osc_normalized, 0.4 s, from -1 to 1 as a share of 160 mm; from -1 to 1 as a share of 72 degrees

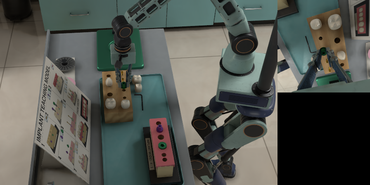R 485 211 114, 1 0 -100, 95 30 1, 19. Camera 155 1427 1318, 15 -69 -71, -98 -21 0

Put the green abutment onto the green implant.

[-0.111, 0.140, 0.381, 0.000, 0.000, 0.000, 1.00]
